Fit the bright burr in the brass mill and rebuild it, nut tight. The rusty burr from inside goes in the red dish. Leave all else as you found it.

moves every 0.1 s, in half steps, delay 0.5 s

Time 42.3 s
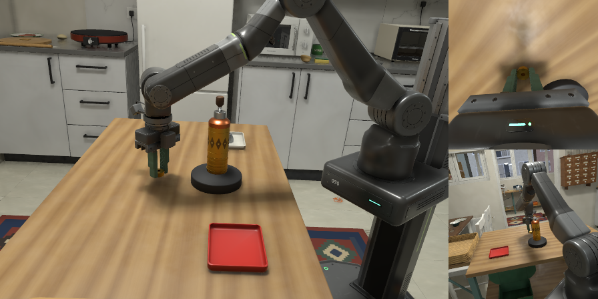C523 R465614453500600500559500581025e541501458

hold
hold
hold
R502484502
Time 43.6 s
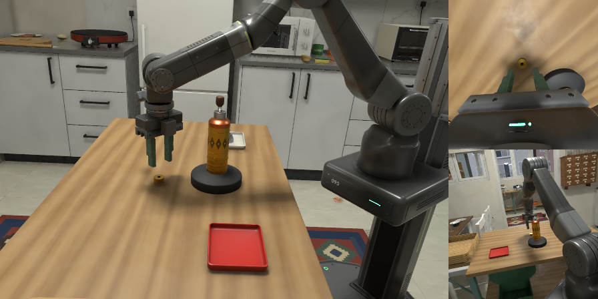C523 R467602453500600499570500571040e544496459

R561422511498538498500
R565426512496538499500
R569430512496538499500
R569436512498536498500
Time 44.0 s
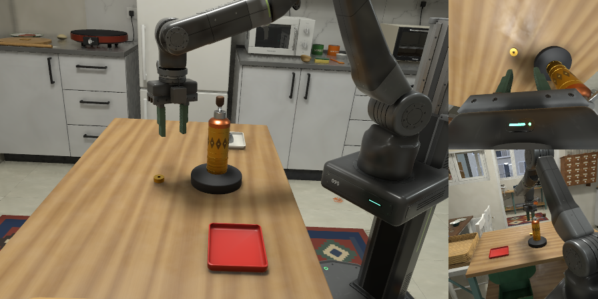C523 R475583454501600497587500549044e556484462

R565462512498532498500
R557490510498526500500
R535514508498516500500
R515528505498508498500
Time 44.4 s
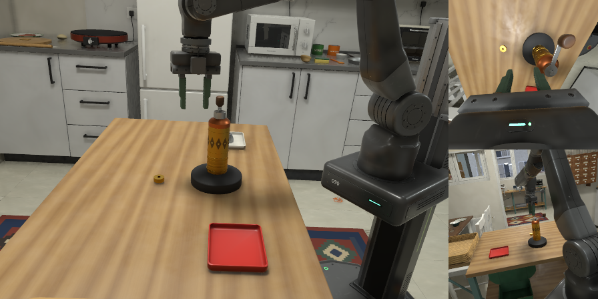C523 R491564456500600495598501518044e577470467

R504526503
R502514502
hold
R501502504
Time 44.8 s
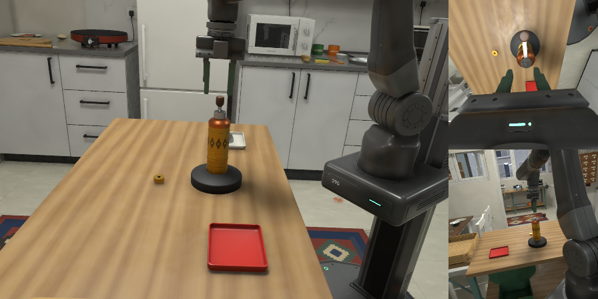C523 R502560458499600494600501499044e588465470

hold
hold
hold
R499520504500496500500
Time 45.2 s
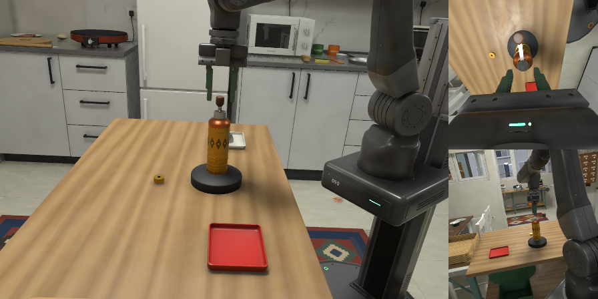C523 R503563458500600494600500498044e587466470

R499538504500492500500
R499548504
R501544504
R501528504
hold
R502502502
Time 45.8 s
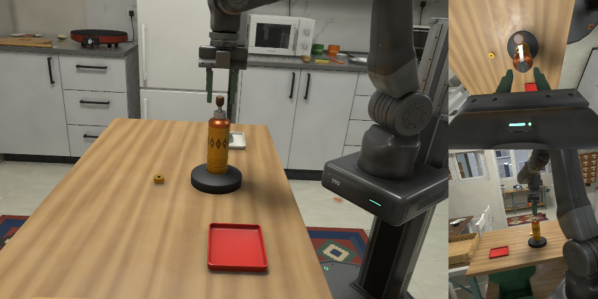C523 R503566458500600494600500500044e587466470

R502502502500500502460
R500502502500500500460
R499502504500500500460
hold
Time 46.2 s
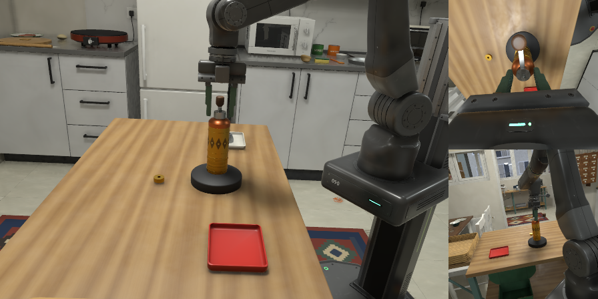C523 R502573458501600494600500502044e583468469

hold
R502502502500500500471
hold
hold
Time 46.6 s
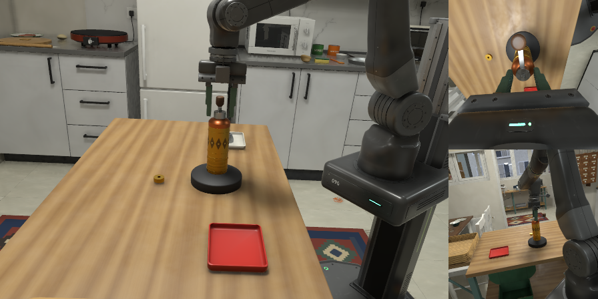C523 R502573458500600494600500502044e583468469

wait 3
R501484504
R499464504
R497438504498500500500
R493428507
R475452516498500500500
R457490525498500500500
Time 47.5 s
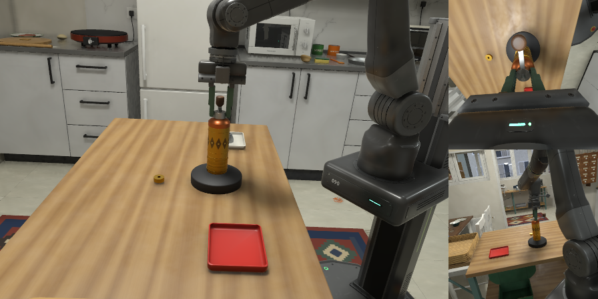C523 R502573458500600494600500502029e583468469

R442534530496500499500
R435562533496500501500
R435580533496500501500
R439584532496500501500
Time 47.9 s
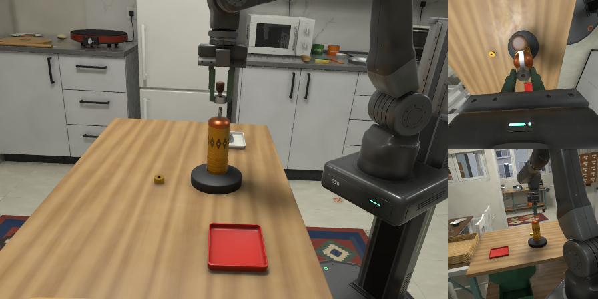C523 R502561458500600493600500502029e587466470

R444588530496500501500
R448590529496500501500
R453594526496500501500
R460596521496500501500
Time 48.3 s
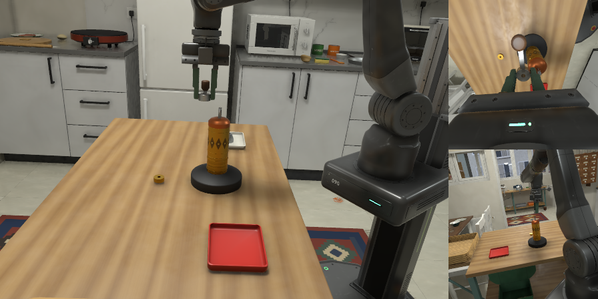C523 R489568464501600491600500502029e572473471

R471600517
R477596514496500501500
R488574510
R495546505
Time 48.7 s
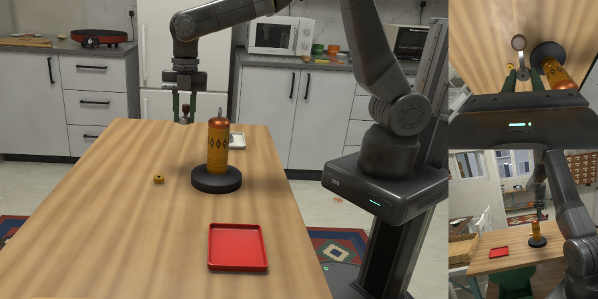C523 R478584469501599488600500502029e559480472

R500522502
R502510502
hold
hold
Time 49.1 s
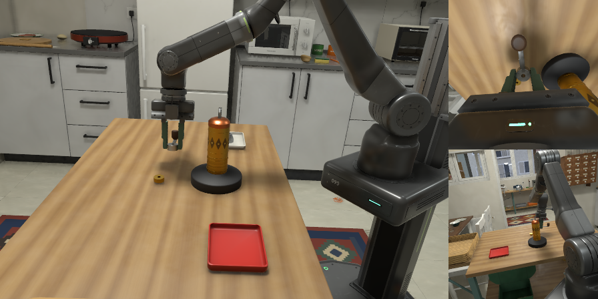C523 R471605473500599485600500502029e546492474

R500502502
hold
hold
hold
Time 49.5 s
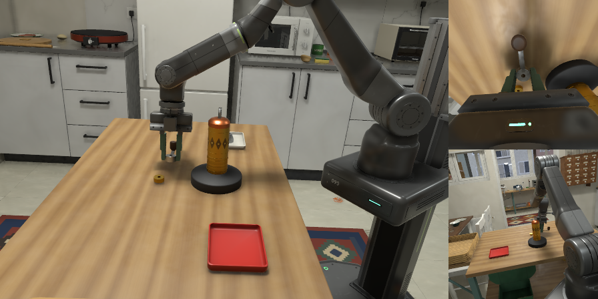C523 R470611473500599484600500502029e542495474

R501510504
R501518506
R501524506
R501524504
R502518502
R500512502500500500515
hold
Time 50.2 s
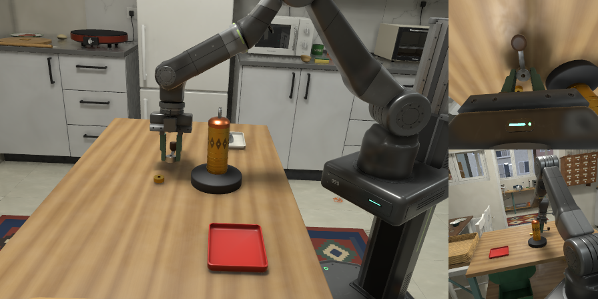C523 R470612473500599484600500502029e542496474

hold
hold
hold
hold
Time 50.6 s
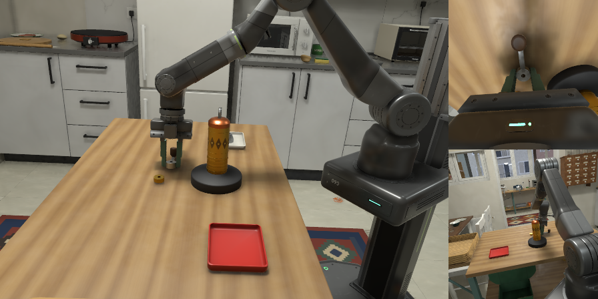C523 R470617473500599484600500502029e540498474

R502482502
R502460502502500500500
R501430506510500500500
R503406507520502500528
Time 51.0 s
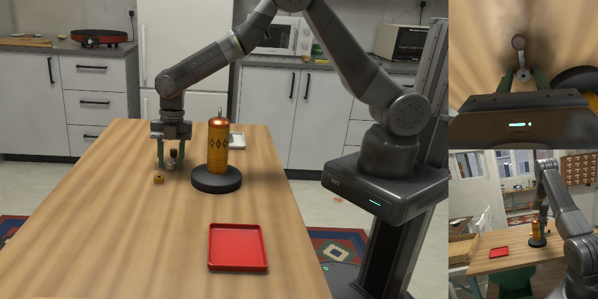C523 R470617473500599484600500502044e540498474

R509394504528502501500
R518392499531502499500
R530396493529502499500
R539400487529502499500
R552408481531502499500
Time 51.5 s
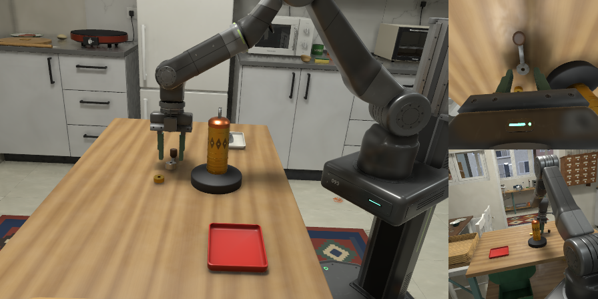C523 R470606474500599489600500502044e546491472

R562418475531502499500
R571428468529502499500
R578438463529502499500
R580454462529500499500
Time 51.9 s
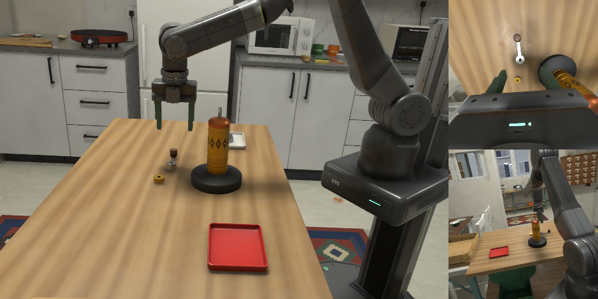C523 R474586473500600508600500500072e556483468

R575470465525500498500
R551496479514502499500
R526514490506502499500
R508518499
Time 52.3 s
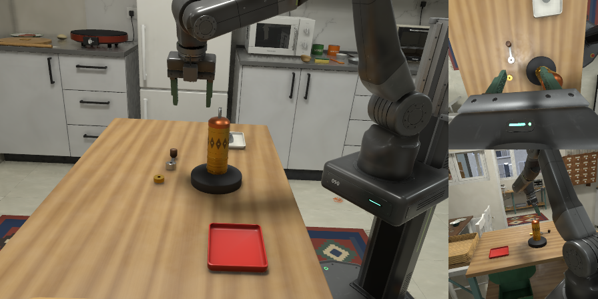C523 R486567467500595530600500499072e571474463

R504512501
hold
hold
hold
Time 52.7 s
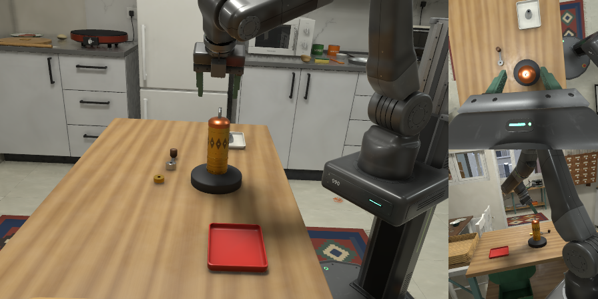C523 R501560459500589546600501498072e581470459

R500516502
R500536502
R502564502
R502586502
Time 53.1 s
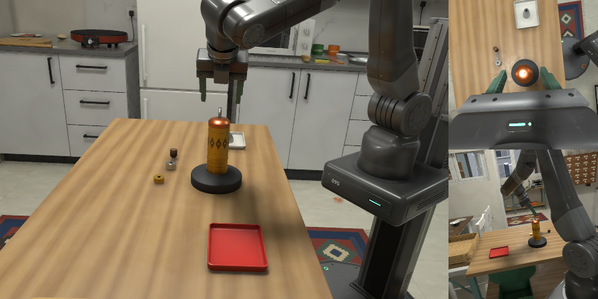C523 R503563459501588547600500498072e581470458

R500596502
R500594502
R502574502
R502548502500500500460
R502522502500500500460
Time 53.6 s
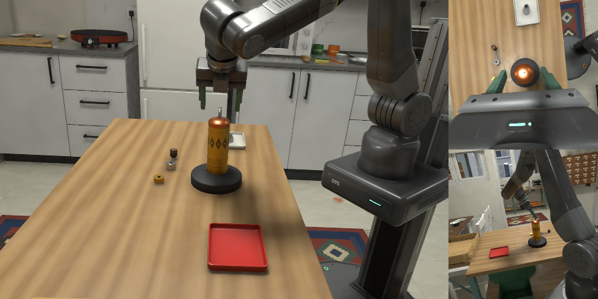C523 R503570459501588547600500498072e578472456

R502510502500500500460
hold
hold
hold
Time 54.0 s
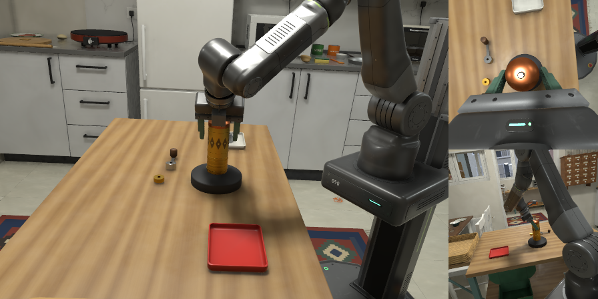C523 R502589458501588547600500498072e570477452

R499500504500500500460
R499500504500500500490
R499500504500500500490
R502500502500500500490
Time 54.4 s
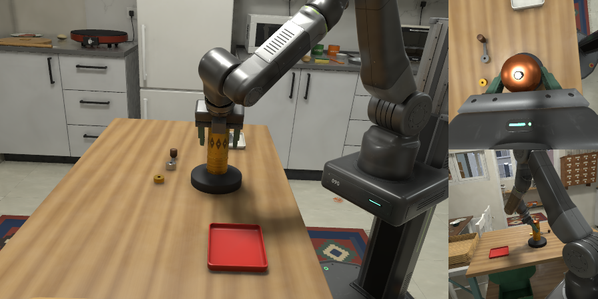C523 R503591458501588547600500498072e568478451

hold
hold
hold
hold
hold
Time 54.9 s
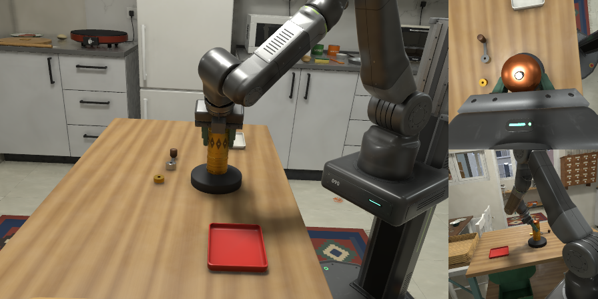C523 R503591458501588547600500498054e568478451

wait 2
R499482504
R499460504
R502430502
R502406502
R502394502
R500394502
R498398500
R496408497500500500500
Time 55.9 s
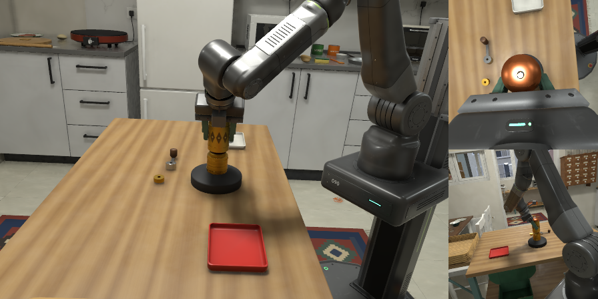C523 R503586458501588547600500498054e570477452

R489442484
R477482467
R466528449
R464560443
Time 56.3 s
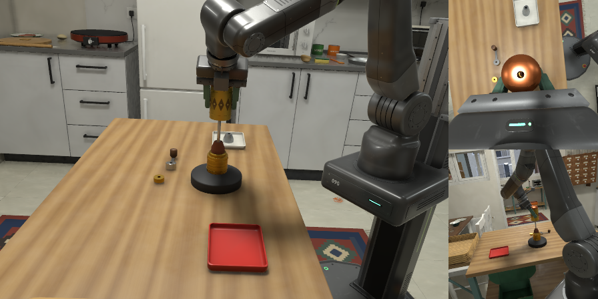C523 R503564458501588547600500498054e580471457

R466580443
R467584445
R468588450
R470590454
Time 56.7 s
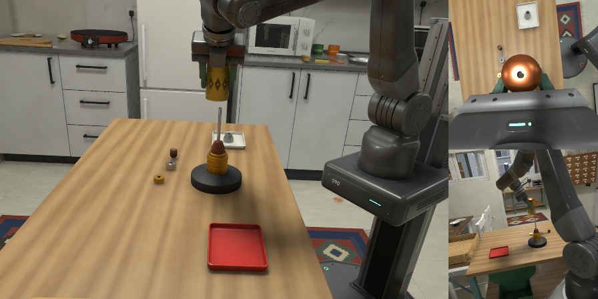C523 R498556451501588547600500497054e579472455

R475594459
R478596464
R485598473
R487594481
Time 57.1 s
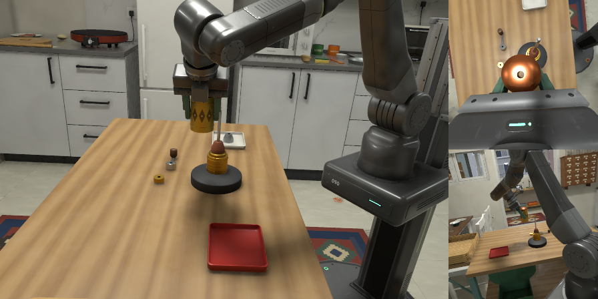C523 R492571440502588547600500497054e570479447

R494572491
R498544498
R502520502
R502508502
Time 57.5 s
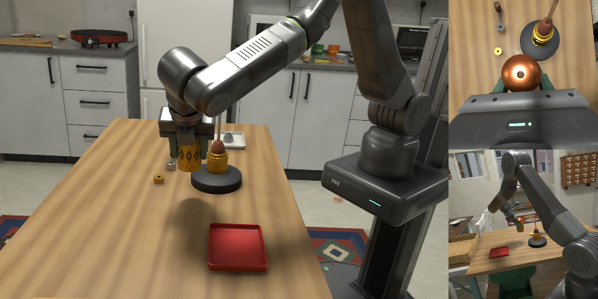C523 R486591431501588547600500497054e560490437

R500502502
hold
hold
hold
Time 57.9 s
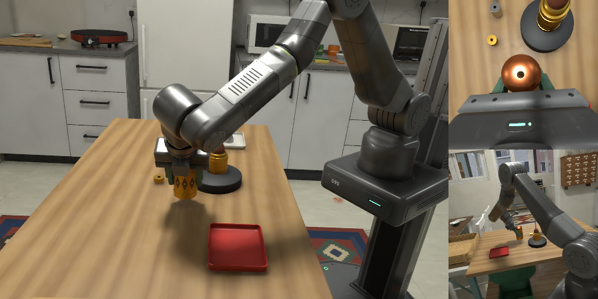C523 R485605429501588547600500498054e554499432

R502508502
R502518502
R502522502
R502522502
R502518502
